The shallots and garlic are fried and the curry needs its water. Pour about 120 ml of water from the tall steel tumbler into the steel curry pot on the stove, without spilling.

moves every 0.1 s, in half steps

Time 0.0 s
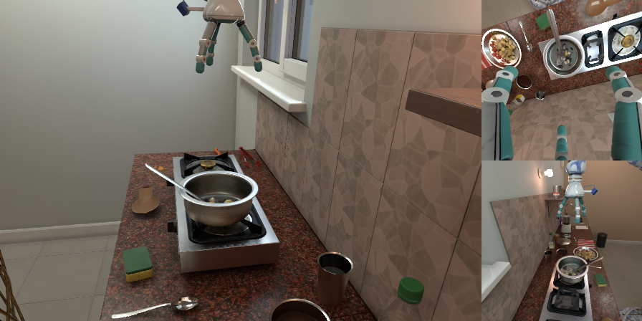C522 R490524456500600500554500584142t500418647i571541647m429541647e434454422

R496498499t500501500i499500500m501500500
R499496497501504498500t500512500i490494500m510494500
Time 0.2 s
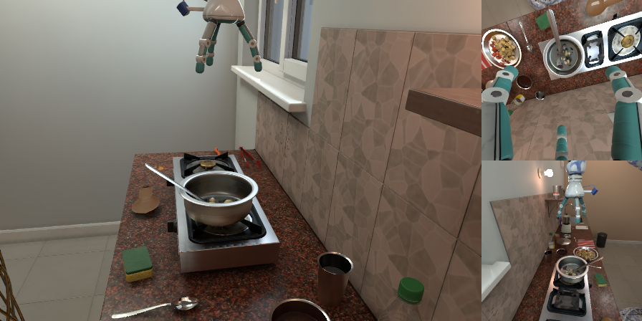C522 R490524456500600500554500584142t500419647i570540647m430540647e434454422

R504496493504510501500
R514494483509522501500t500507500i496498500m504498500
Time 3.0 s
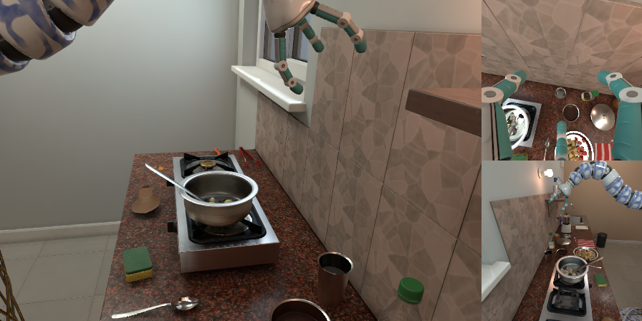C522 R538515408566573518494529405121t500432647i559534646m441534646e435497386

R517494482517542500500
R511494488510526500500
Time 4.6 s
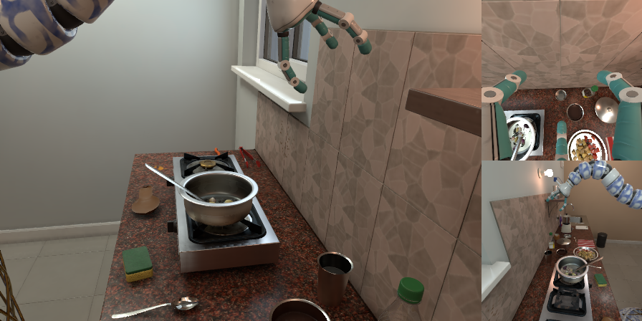C522 R540515406568572512480535408121t500432647i559534646m441534646e434496389

R497512501
R497520501e500522500
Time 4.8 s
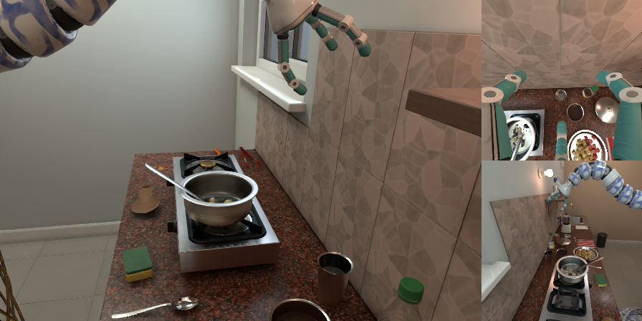C522 R540516406568572512480535408121t500432647i559534646m441534646e434497389

R497530501e500530500
R497538501e500540500
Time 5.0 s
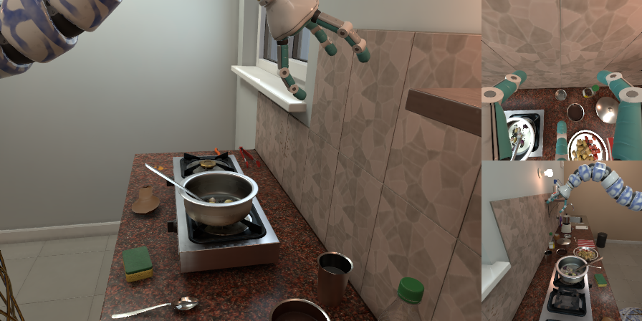C522 R540519406568572512480535408121t500432647i559534646m441534646e434499389

R497546501e500548500
R497554501e500556500
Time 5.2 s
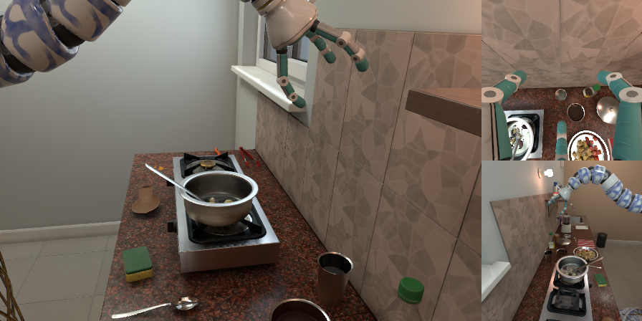C522 R540522406568572512480535408121t500432647i559534646m441534646e434502389

R497562501e501564498
R497570501e499570497
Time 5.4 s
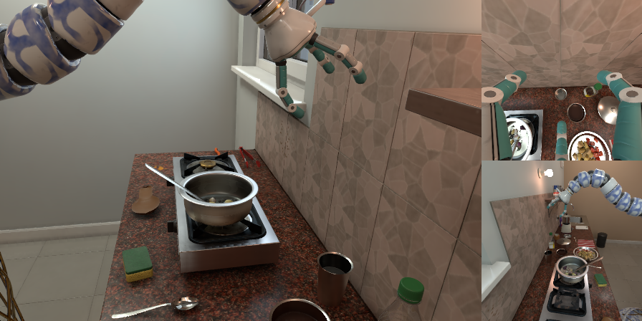C522 R540528406568572512480535408121t500432647i559534646m441534646e434507390

R497568498e499568497
R497566498e499566497
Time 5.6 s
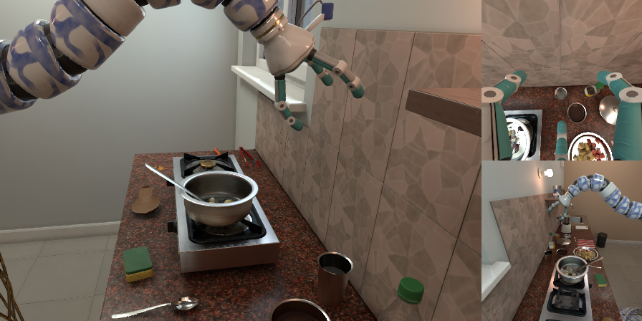C522 R540533406568572512480535408121t500432647i559534646m441534646e434513389

R497560501e500562500
R497560501e502562501
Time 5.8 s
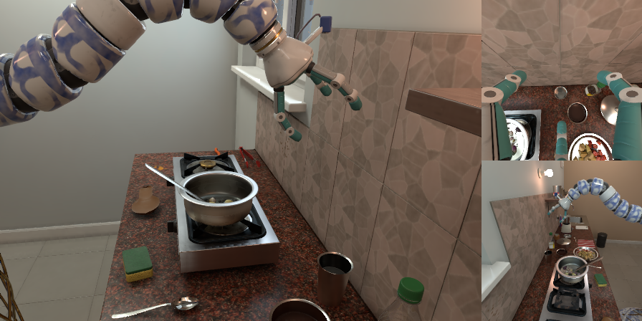C522 R540537406568572512480535408121t500432647i559534646m441534646e434518389

R497558501e502562501
R497558501e502562501
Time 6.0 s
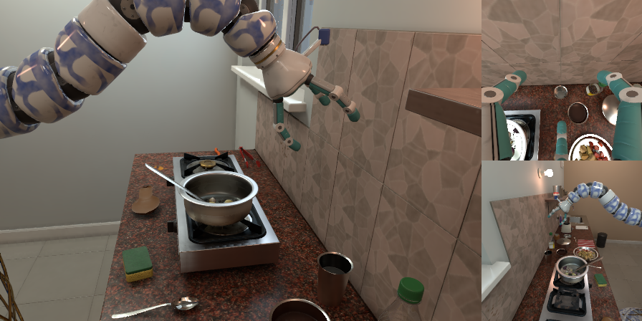C522 R540542406568572512480535408121t500432647i559534646m441534646e434523389

R497558501e502562501
R497560501e502562501
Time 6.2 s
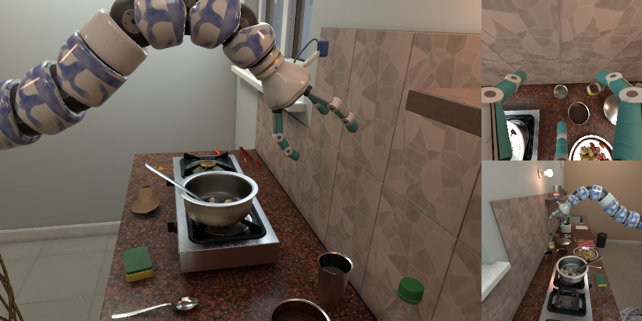C522 R540548406568572512480535408121t500432647i559534646m441534646e434528389

R497562501e500562500
R497560501e500560500
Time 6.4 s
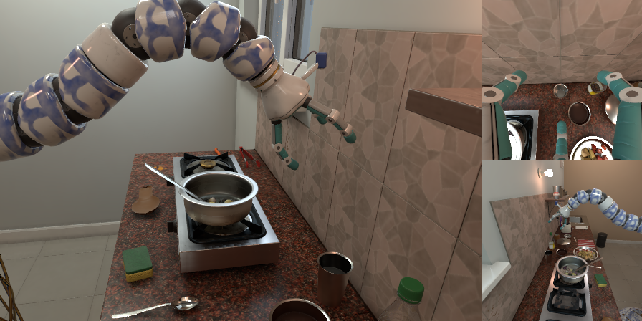C522 R540553406568572512480535408121t500432647i559534646m441534646e434532389

R497560501e500560500
R497556501e502560501
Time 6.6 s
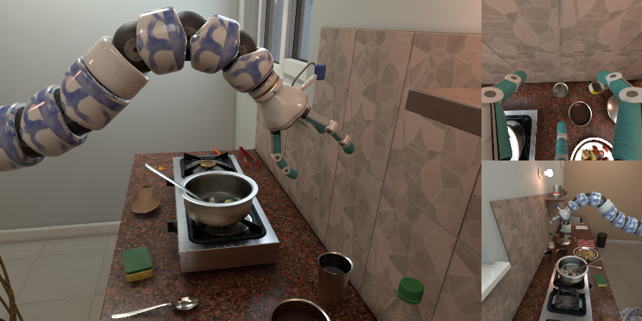C522 R540556406568572512480535408121t500432647i559534646m441534646e434537389

R497558501e503562499
R497560501e503562499
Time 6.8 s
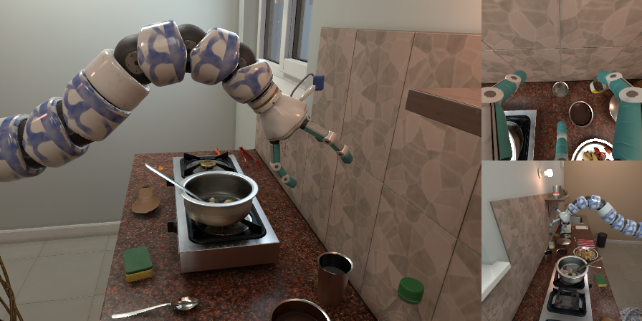C522 R540562406568572512480535408121t500432647i559534646m441534646e434542389

R498556499e502558501
R497556501e500558500
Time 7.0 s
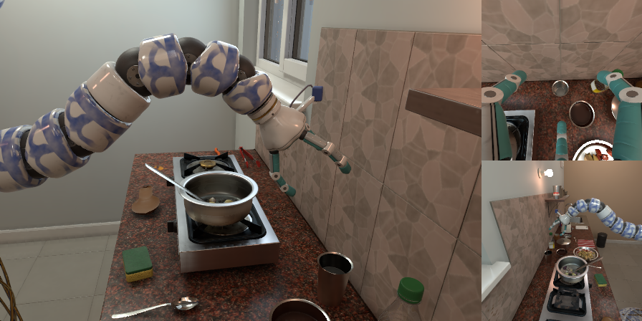C522 R540567406568572512480535408121t500432647i559534646m441534646e434547389

R497558501e502560501
R497558501e502560501
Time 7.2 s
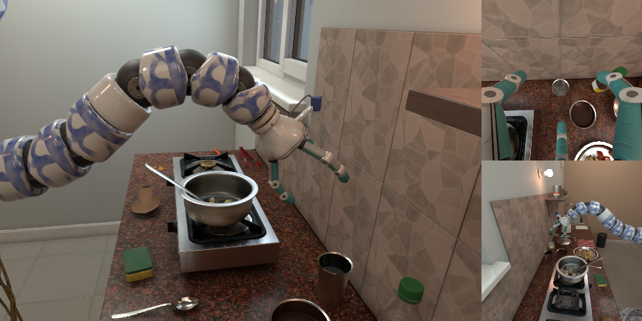C522 R540572406568572512480535408121t500432647i559534646m441534646e434551389

R497560501e502562501
R497560501e502562501
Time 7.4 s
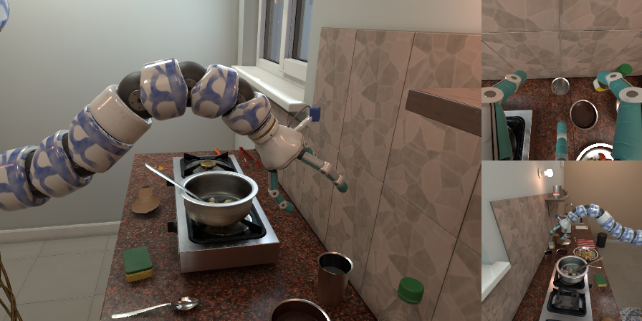C522 R540576406568572512480535408121t500432647i559534646m441534646e434556389

R497564501e500564500
R499560502e502562501
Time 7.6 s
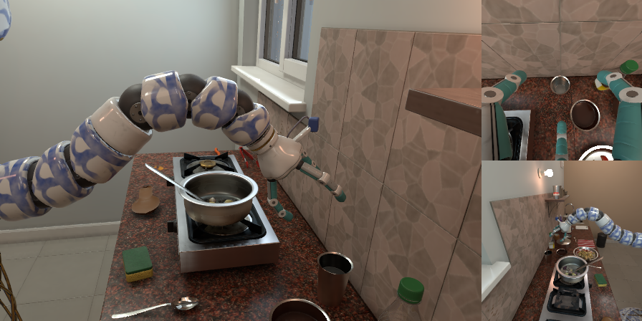C522 R540582406568572512480535408121t500432647i559534646m441534646e434561389

R499560502e503562499
R499556502e503558499
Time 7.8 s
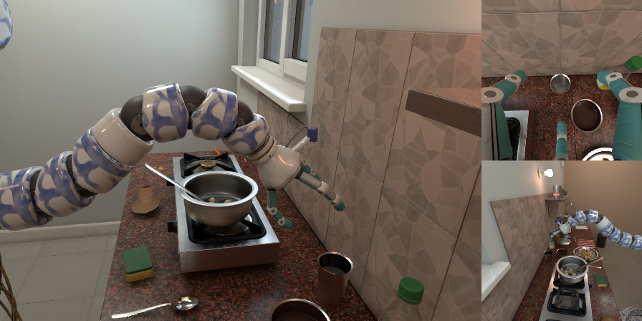C522 R540586406568572512480535408121t500432647i559534646m441534646e434566389

R498552499e501554498
R498550499e500552500
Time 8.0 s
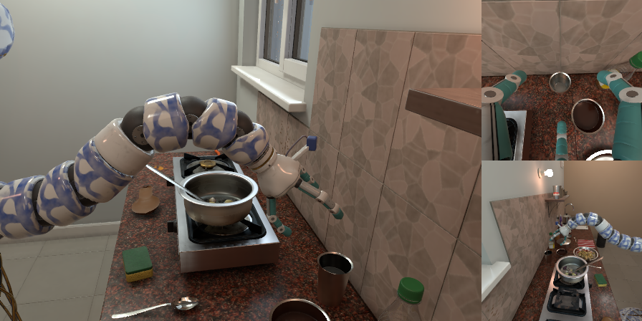C522 R540591406568572512480535408121t500432647i559534646m441534646e434570389

R497552501e500556500
R497558501e500560500
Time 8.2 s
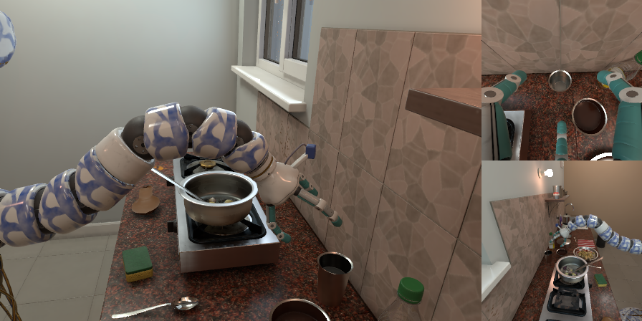C522 R540595406568572512480535408121t500432647i559534646m441534646e434575389

R497560501e500562500
R498560499e500562500
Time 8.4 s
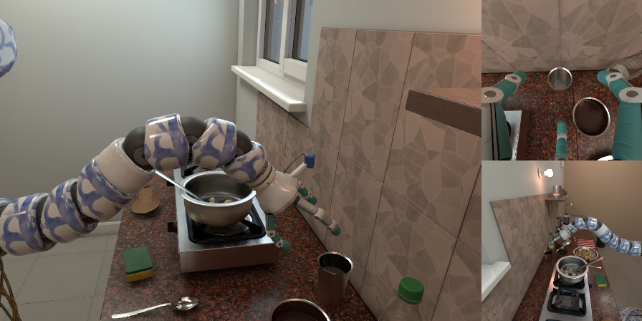C522 R540600406568572512480535408121t500432647i559534646m441534646e434579389

R497560501e500562500
R497558501e500560500
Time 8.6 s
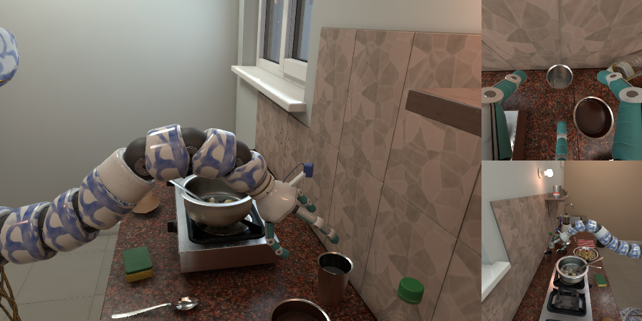C522 R540605406568572512480535408121t500432647i559534646m441534646e434584389

R497554501e502558501
R497548501e502552501
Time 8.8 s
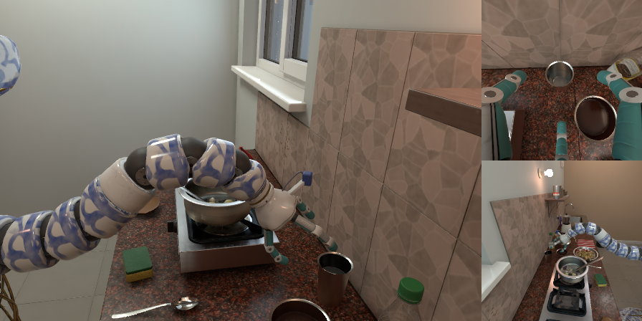C522 R540609406568572512480535408121t500432647i559534646m441534646e434589389

R498540499e502544501
R498530499e504534501
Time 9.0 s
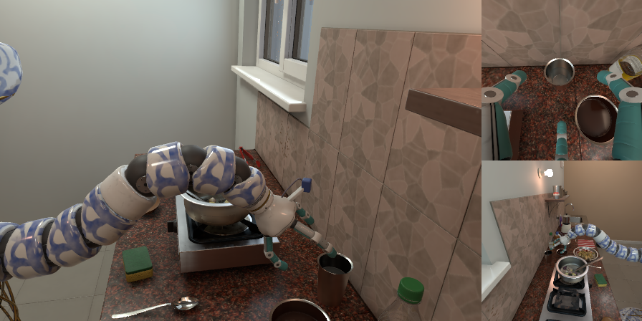C522 R540612406568572512480535408121t500432647i559534646m441534646e434593389

R497522501
hold
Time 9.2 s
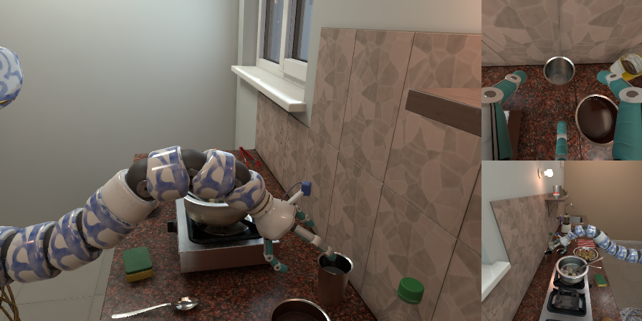C522 R540614406568572512480535408121t500432647i559534646m441534646e434595389

hold
hold
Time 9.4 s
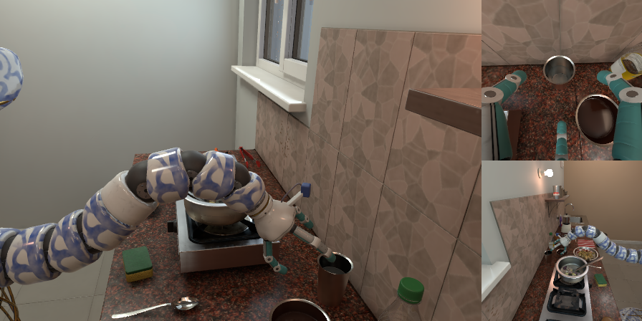C522 R540614406568572512480535408121t500432647i559534646m441534646e434596389

hold
hold
R505506503t500501500i499499500m501499500
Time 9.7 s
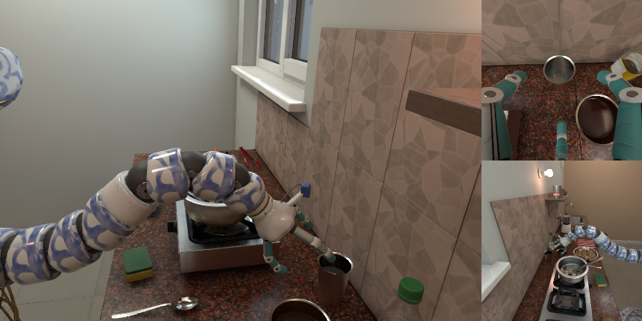C522 R540615406568572512480535408121t500432647i559534646m441534646e434596389

R513514506t500502500
R527528511499500502500t500506500i494496501m506496501
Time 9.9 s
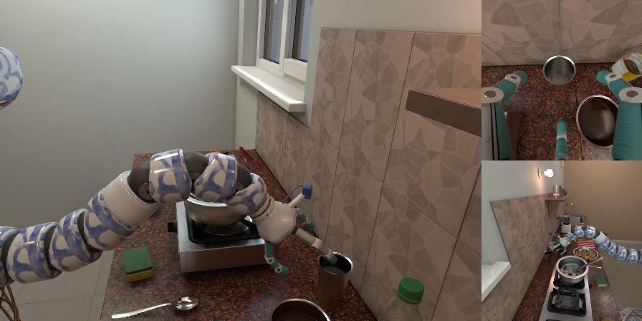C522 R541616406568572512480535408119t500433647i559534646m442534646e434596390

R540542515501500503500t500505500i496498500m504498500
R551558518499500504500t500503500
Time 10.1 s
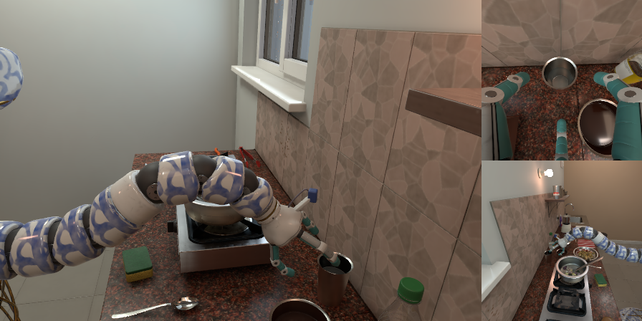C522 R544619407568573512480534408111t500437647i555532647m445532647e436594391

R555570518499500504500t500501500i495498500m505498500
R553572519499500504500t500501500i499499500m501499500e535474519
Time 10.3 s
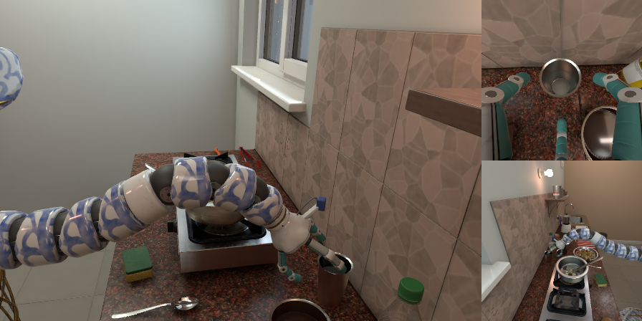C522 R549625409566574512479534408108t500437647i553531647m447531647e438592393

R548572515t500503500i493496500m507496500e534476511
R541568514t500501500i501500500m499500500e533478505
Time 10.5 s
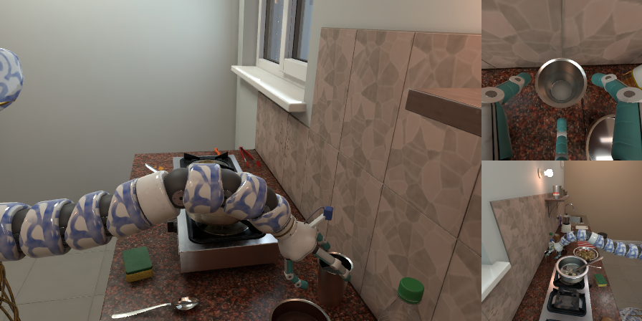C522 R553631410565575512479534408103t500439647i551529647m450529647e441590395

R535556512t500503500i499500500m501500500
R523550509t500503500i496498500m504498500
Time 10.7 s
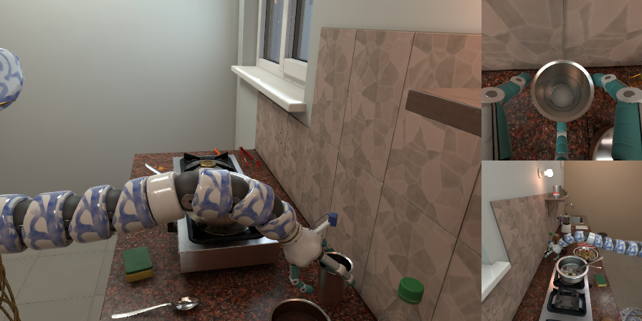C522 R556635411565575512479534408103t500440647i551530647m449530647e443587395

R515538503t500502500i499500500m501500500
R508522503i501500500m499500500
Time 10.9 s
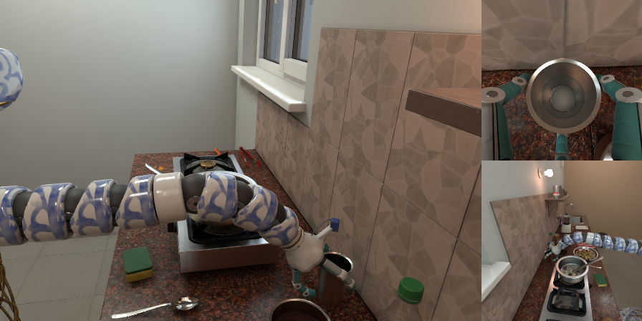C522 R557638411566575512479534408099t500441647i549529647m451529647e444584395

hold
hold
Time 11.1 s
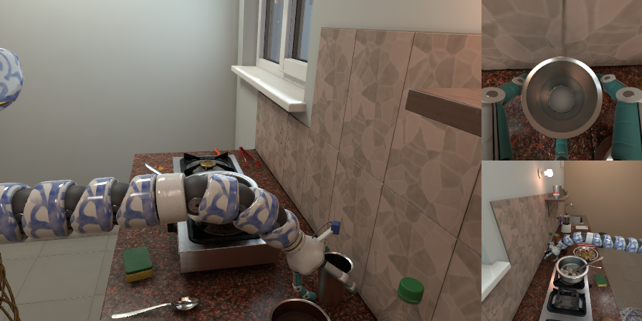C522 R558639411566575512479534408101t500441647i551529647m449529647e445583394

Rt500505500i496498500m504498500
hold
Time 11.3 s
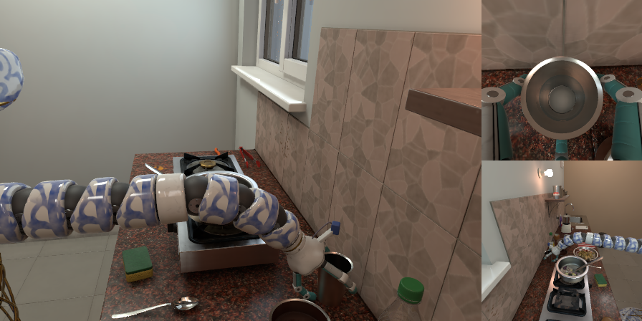C522 R558639411566574512479534408097t500444647i549528647m451528647e445583394

Ri496498500m504498500
Rt500502500i496498500m504498500
Ri496498500m504498500
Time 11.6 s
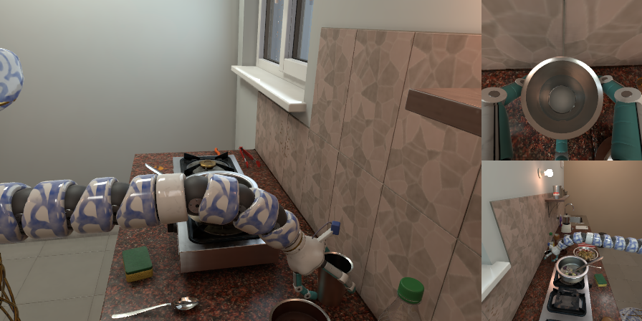C522 R558639411566574512479534408092t500446647i546527647m454527647e445583394

Rt500502500i497498500m503498500
Rt500501500i497498500m503498500
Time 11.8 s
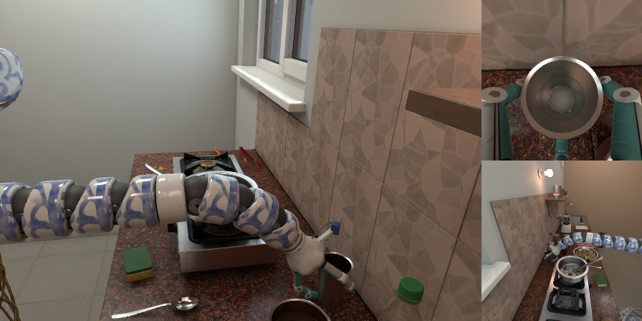C522 R558639411566574512479534408088t500447647i544526647m455526647e445583394

Rt500506500i491495499m510494499
Rt500507500i489494499m511493499
